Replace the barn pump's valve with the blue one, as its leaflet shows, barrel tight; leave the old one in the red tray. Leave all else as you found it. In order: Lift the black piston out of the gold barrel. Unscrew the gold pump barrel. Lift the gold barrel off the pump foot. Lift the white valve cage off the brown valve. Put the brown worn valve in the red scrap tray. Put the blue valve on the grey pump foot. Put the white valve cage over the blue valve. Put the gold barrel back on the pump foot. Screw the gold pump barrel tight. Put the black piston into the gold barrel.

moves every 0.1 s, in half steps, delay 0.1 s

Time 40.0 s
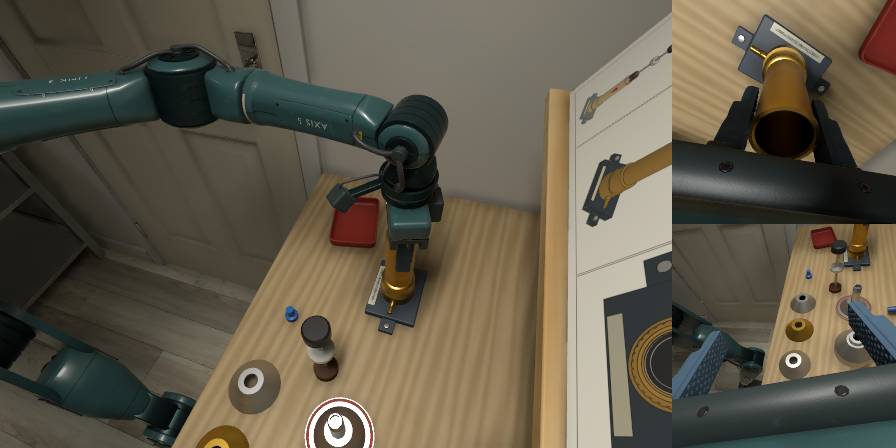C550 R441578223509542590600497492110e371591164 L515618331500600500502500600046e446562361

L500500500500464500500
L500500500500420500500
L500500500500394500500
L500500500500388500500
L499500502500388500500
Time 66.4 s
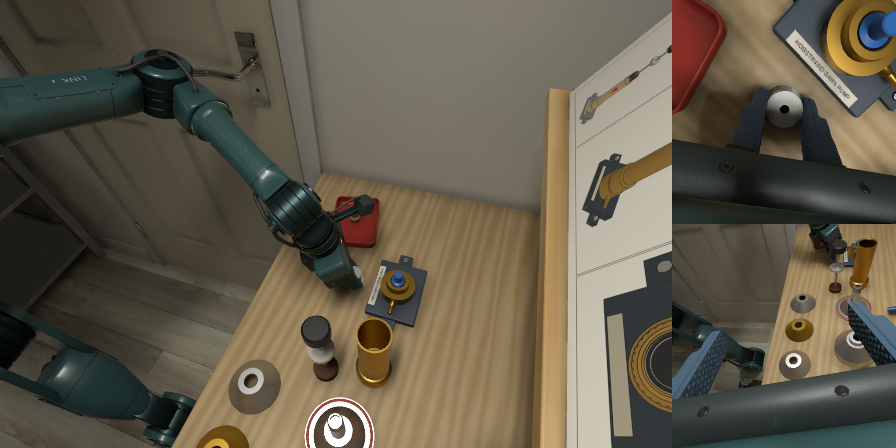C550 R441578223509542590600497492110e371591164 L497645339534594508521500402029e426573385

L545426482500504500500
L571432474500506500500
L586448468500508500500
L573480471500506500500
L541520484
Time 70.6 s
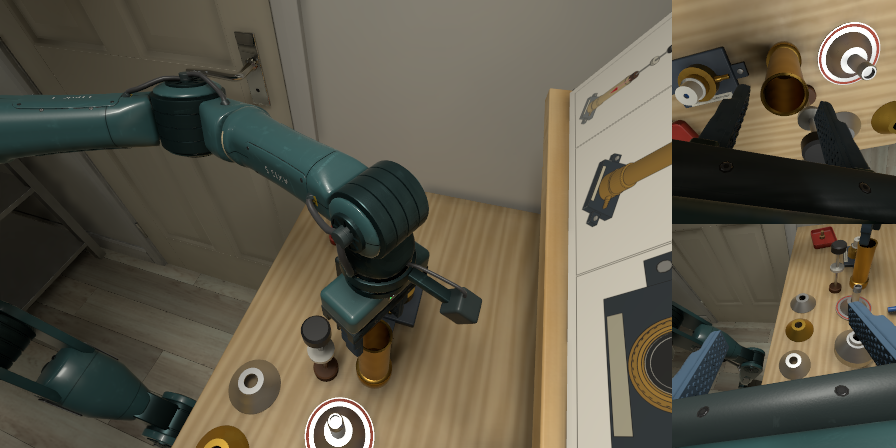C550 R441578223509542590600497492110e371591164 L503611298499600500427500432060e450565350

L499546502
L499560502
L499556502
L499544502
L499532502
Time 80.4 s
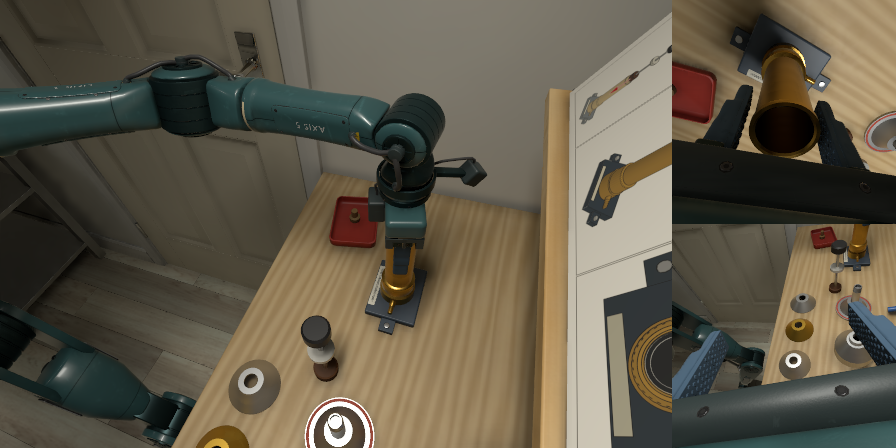C550 R441578223509542590600497492110e371591164 L515617331500600500502500400055e445566362

L500500500500388500500
L500500500499388502500
L500500500499388502500
L500500500500388500500
L500500500500388500500
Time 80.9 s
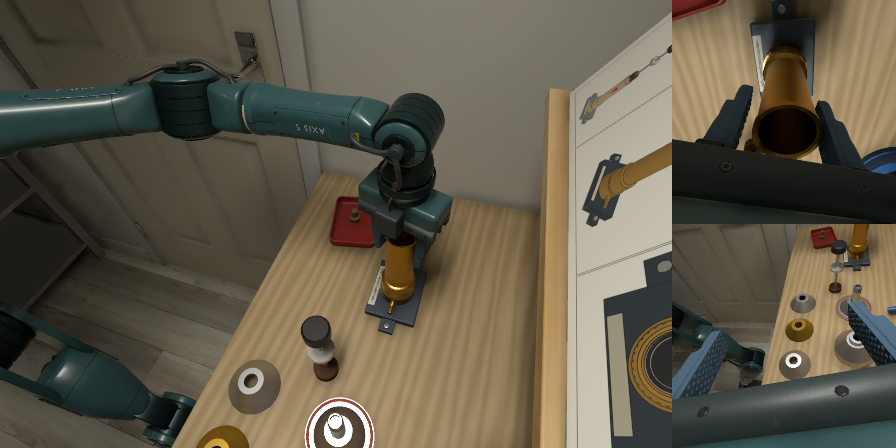C550 R441578223509542590600497492110e371591164 L515617331500600500586500449055e445567361

L500500500499388502500
L500500500499388502500
L500502500500386500500
L500500500500410500500
L500500500500454500500
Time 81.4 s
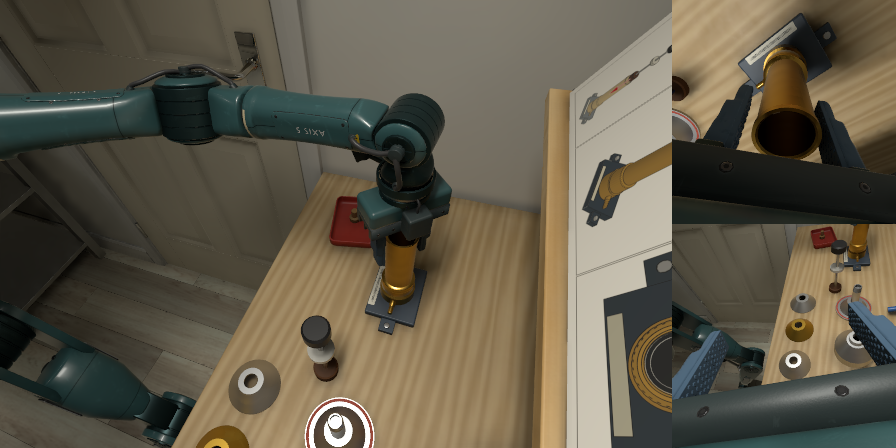C550 R441578223509542590600497492110e371591164 L515617331500600500589500545055e445569361

hold
hold
L500500500500502500480
hold
hold
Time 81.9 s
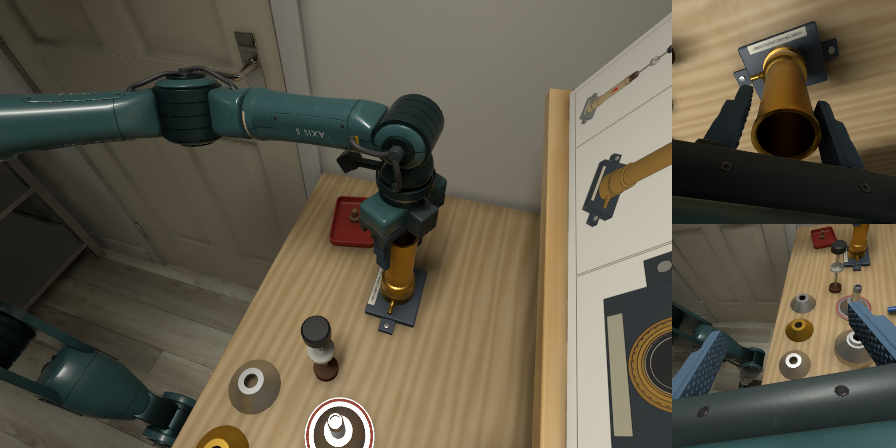C550 R441578223509542590600497492110e371591164 L515617331501600500578499562051e445569361

hold
L497500498500508500500
L497500498500546500500
L497500498500588500500
L497500498500612500500
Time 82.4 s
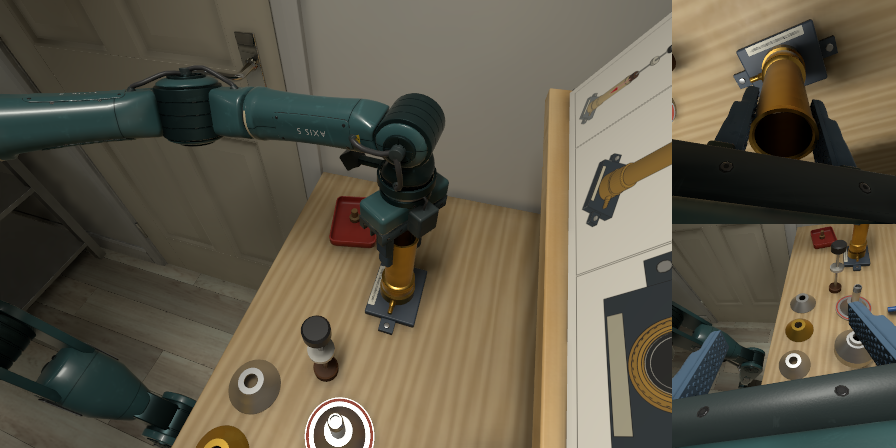C550 R441578223509542590600497492110e371591164 L515617331500600500585500552045e445569361

L497500498500616500500
L497498498500618500500
L495498496501618498500
L495498496501618498500
L495498496501618498500
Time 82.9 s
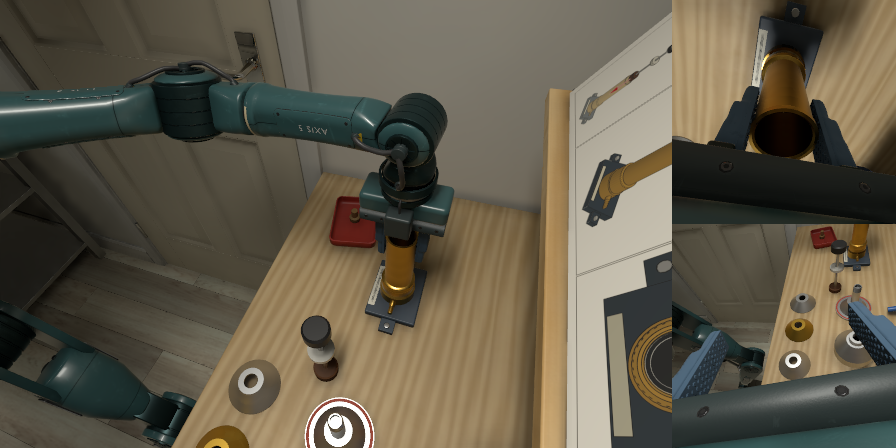C550 R441578223509542590600497492110e371591164 L515618331500600500590500455045e446567361

L495498496501618498500
L494498498501618498500
L494498498500618497500
L494498498500618497500
L494498498498618499500
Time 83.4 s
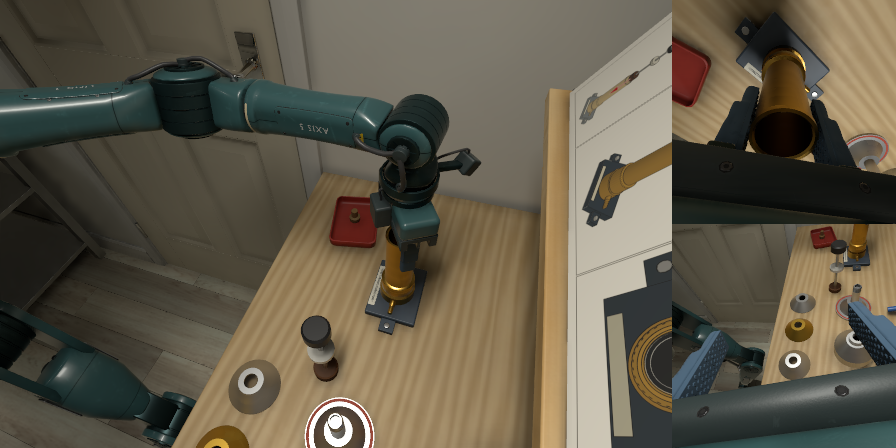C550 R441578223509542590600497492110e371591164 L515618331500600500507500400045e446566361

L493498499500618500500
L493498499500618500500
L494498501500618500500
L494498501500618500500
L494498501498618499500
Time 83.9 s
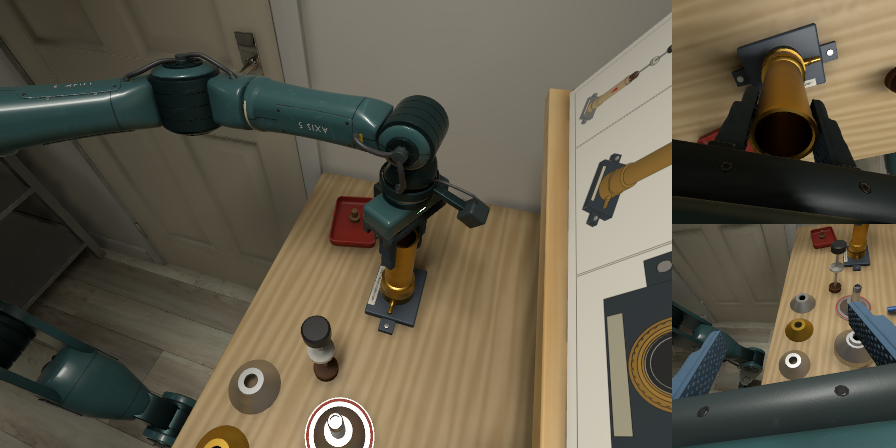C550 R441578223509542590600497492110e371591164 L515618331500600500418500443045e446565361

L494498501498618499500
L496498502500618497500
L496498502500616497500
L496498502500616497500
L499496502500618497500
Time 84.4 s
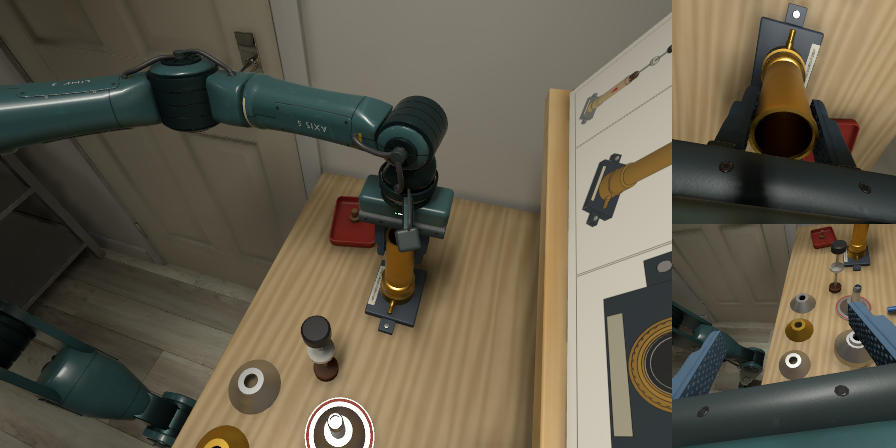C550 R441578223509542590600497492110e371591164 L515618331500600500409500542045e446564361

L499496502500610497500
L499496502500572497500
hold
hold
hold
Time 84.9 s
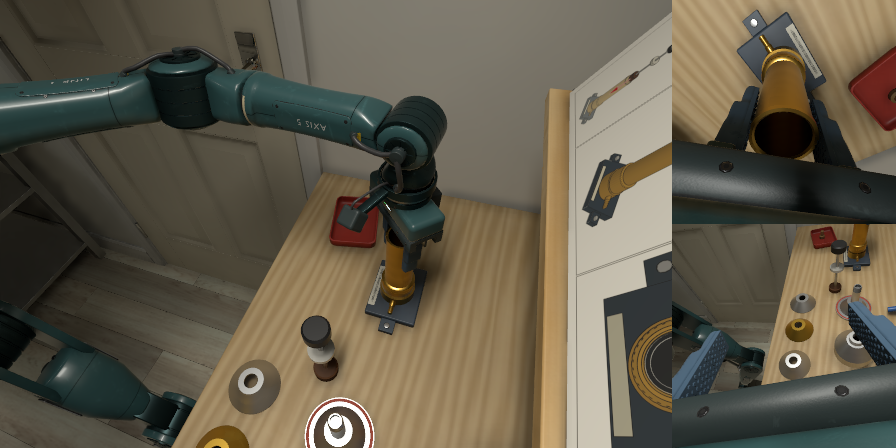C550 R441578223509542590600497492110e371591164 L515618331500600500461499592045e446563362

L500496500498500499510
hold
L500498500
hold
L500500500500476500500
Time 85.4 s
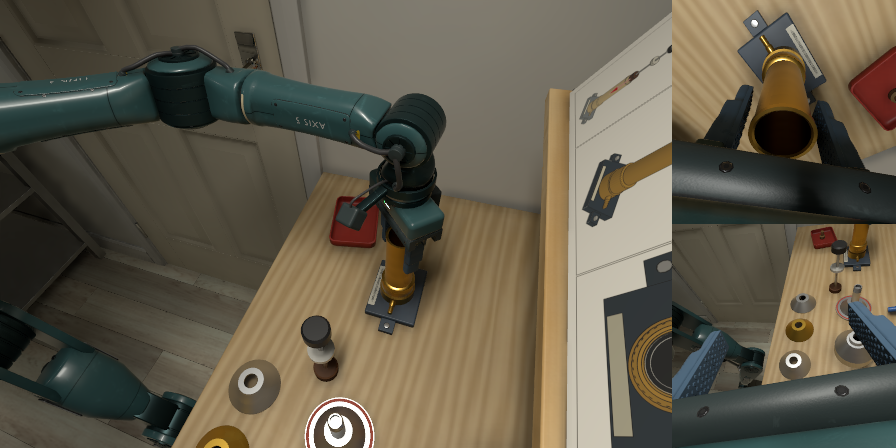C550 R441578223509542590600497492110e371591164 L515617331500600500461500592055e446563362

L500500500500432500500
L500500500500398500500
L500500500500386500500
L500500500500384500500
L500500500500384500500
